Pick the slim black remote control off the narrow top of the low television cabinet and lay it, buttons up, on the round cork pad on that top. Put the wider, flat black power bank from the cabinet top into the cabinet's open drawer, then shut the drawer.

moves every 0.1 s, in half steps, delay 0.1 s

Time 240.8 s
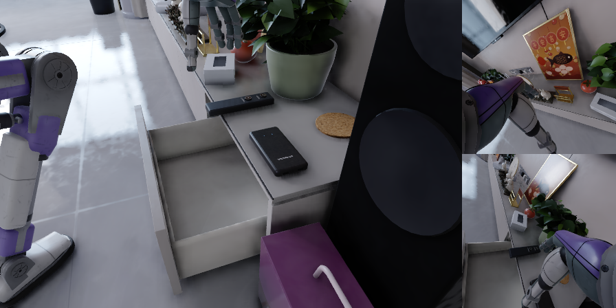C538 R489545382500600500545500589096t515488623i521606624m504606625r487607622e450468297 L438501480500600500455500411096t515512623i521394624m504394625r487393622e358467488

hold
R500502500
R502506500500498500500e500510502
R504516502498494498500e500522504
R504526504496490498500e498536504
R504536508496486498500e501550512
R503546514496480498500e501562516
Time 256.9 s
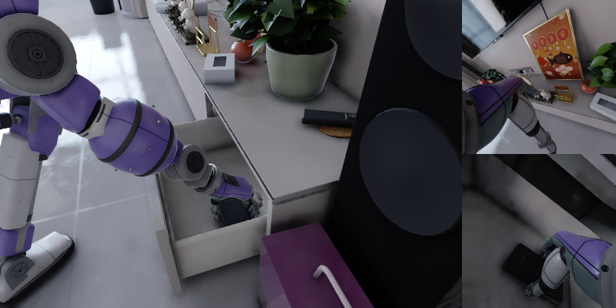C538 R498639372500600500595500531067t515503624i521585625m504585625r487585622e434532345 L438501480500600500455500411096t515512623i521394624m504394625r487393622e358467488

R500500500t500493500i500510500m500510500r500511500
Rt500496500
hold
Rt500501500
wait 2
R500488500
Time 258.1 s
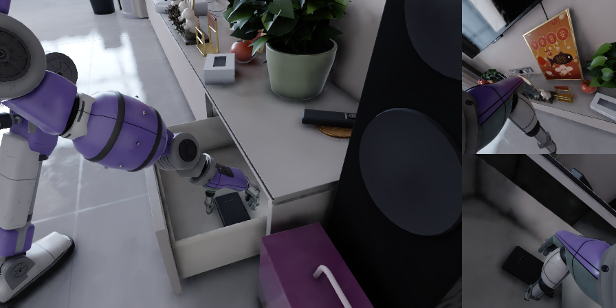C538 R494629371500600500595501531083t515498624i521596625m504596625r487596622e427528334 L438501480500600500455500411096t515512623i521394624m504394625r487393622e358467488

R443414475502492500500
R457406474500486500500
R475398473500480500500
R485398473500474500500
R478408469500468500500
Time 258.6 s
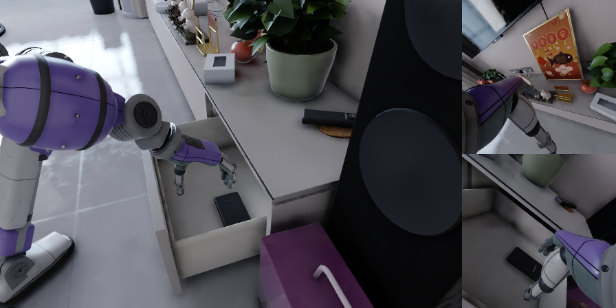C538 R482605364500600500592500540083t515498624i521596625m504596625r487596622e417512313 L438501480500600500455500411096t515512623i521394624m504394625r487393622e358467488

R462420464502464500500
R440446459502464500500
R420470454500464500500
R408488451500466500500
R404498453500468500500
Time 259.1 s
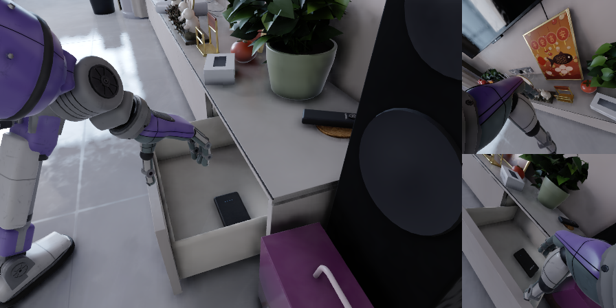C538 R469587354500600500575500566083t515498624i521596625m504596625r487596622e419486297 L438501480500600500455500411096t515512623i521394624m504394625r487393622e358467488

R404500453500468502500
R402504453500468502500
R408520455500470500500
R418540460502474500500
R449568475502482502500
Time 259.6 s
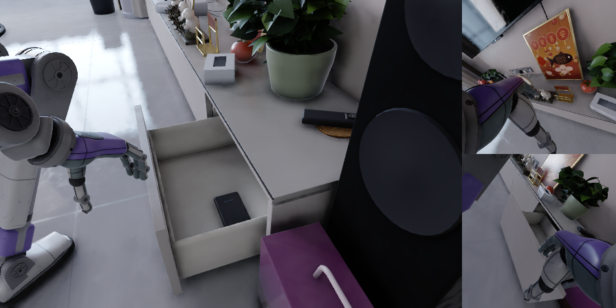C538 R443588342501600500552500585083t515498624i521596625m504596625r487596622e409475295 L438501480500600500455500411096t515512623i521394624m504394625r487393622e358467488

R479590489500492502500
R504592500
R522580507
R537546514
R547516516
